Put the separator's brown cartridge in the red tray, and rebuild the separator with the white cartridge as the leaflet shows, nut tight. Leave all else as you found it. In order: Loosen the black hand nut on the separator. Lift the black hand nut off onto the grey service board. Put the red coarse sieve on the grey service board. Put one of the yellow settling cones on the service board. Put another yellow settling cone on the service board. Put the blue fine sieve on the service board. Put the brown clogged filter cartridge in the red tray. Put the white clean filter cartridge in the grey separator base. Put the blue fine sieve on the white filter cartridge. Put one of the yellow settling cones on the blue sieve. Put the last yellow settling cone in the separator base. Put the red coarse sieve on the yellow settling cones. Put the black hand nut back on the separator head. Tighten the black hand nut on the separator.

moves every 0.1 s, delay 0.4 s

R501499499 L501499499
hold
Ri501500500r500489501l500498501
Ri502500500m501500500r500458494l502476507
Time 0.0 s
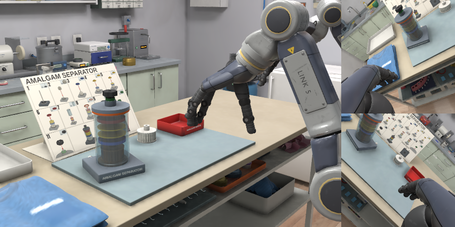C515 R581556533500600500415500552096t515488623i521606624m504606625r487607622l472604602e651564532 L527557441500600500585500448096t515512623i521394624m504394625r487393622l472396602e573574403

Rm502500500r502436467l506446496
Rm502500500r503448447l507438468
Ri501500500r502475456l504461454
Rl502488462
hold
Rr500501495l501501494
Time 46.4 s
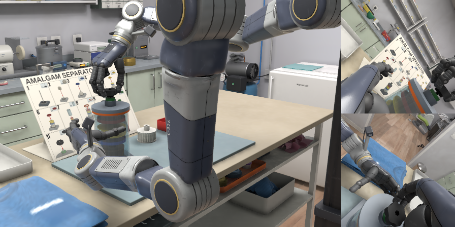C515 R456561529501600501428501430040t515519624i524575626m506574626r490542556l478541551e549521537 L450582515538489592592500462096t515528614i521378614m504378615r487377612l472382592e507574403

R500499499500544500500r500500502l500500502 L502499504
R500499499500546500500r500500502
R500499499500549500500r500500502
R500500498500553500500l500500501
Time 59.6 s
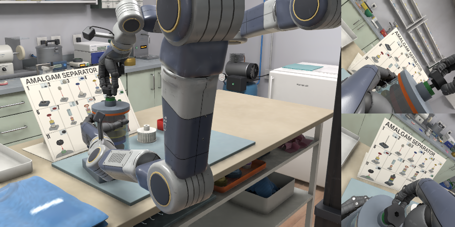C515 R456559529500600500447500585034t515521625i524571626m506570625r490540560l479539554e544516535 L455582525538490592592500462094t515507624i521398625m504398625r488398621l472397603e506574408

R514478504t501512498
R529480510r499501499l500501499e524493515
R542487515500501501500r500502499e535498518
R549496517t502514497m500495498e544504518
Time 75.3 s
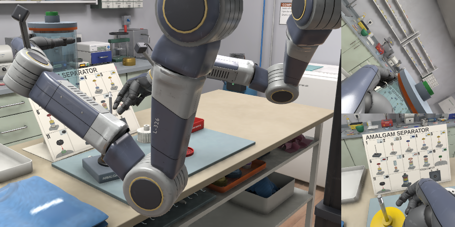C515 R462574532441577474460500592025t515519624i515575626m506543574r490540566l478539560e579555525 L430520483538488592592500462094t514507624i520399625m504398626r487398622l472397603e495573405

R491512495t500505500i500493500
R491514495t500504500i500493500
R495514496t500504500i501493500
R499511498t500504500i501492500
R501505499t500505500i501493500
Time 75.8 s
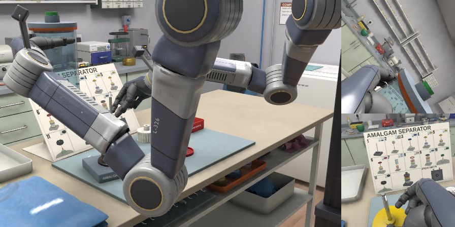C515 R459577531441577474460500592018t515523624i515569626m506543574r490540566l478539560e578555524 L430520483538488592592500462094t515507624i520399625m504398626r487398622l472397603e495573405

R501501499t500502500i500498499
Rt500505499i501493498m500500499l501500499
Rt501510497i502488495m500500497r500500497l501500498
Rt501514495i502484494l501500497 Lt502463502
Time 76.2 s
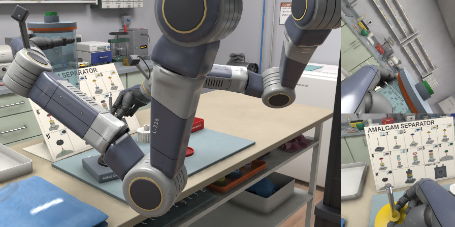C515 R457582530441577474460500592010t515527625i516562626m506543574r490540566l478539560e576557522 L430520483538488592592500462094t515507624i520399625m504398626r487398622l472397603e495573405

R501498499t501514496m500500497r500500497
R502489499i502484495m500500497r500500497l501500497e498494507
R502477499t501514496m500500497r500500497e496490511
R502462499m500500497l501501498e493486514
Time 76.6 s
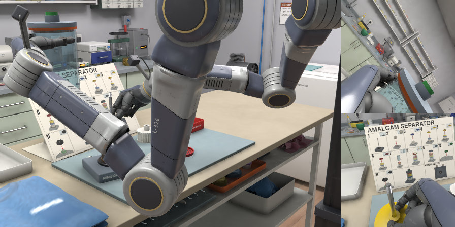C515 R457582530441576474460500592008t516529625i516561626m506544573r490540565l479539559e576557522 L430520483538488592592500462094t515507624i520399625m504398626r487398622l472397603e495573405

R501452499m500500497r500501497l500500498e489481517
R501446499t501510498i502489496m500500497l500500498e487477519
R503447501t501506499i501493498m500500497r500501497l500500498e488476518
R512459514500498500500l500501499e503481515 Lt501463502r501505501
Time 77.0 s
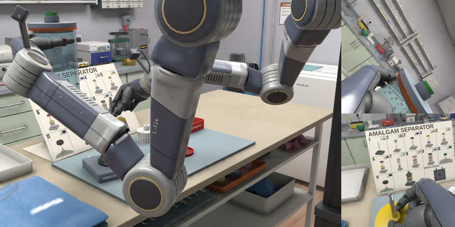C515 R457576530441577474460500592007t515529624i516560626m507544569r490540561l479539555e576555524 L430520483538488592592500462094t515507624i520399625m504398626r487398622l472397603e495573405

R523475529500497500500m500501498r500501499e520488512
R529496538500496500500t501509498i501491497r500502500l500501500e531498505
R529516538500495500500t501507499i501493498l500501500e534506497
R524533531500495500500e530513491
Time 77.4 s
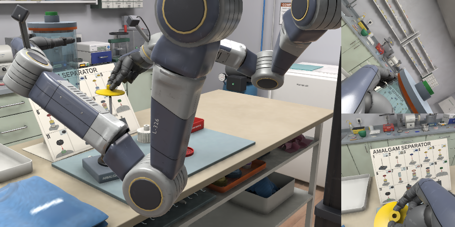C515 R458554530441577474460500591008t515528624i516560626m507544566r490541558l479539553e571546531 L430520483538488592592500462094t515507624i520399625m504398626r487398622l472397603e495573405

R518544523500496501500t501507498m500500501e524516487
R514549519500496501500t501509497i501491497e518515486
R514550518500496500500t502510497i502490497m500500499r499500499l500501499e514511487
R514550517500496500500t502511497i502488496e510509490
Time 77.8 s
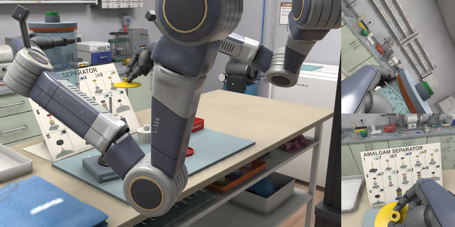C515 R469556546443577470454500589009t515528625i516560626m507545564r490542558l478541552e583544534 L430520483538489592592500462094t514507624i520399625m504398626r487398622l472397603e495573405

R514549517500496500500t502513497i502487496r500501498e506507493
R514549517500496500500t502514496i502486495r500501499e502505495
R514549517501496500500t502515496i502485495e498504496
R511550513501497500500m500500499e493506495 Lt503463502
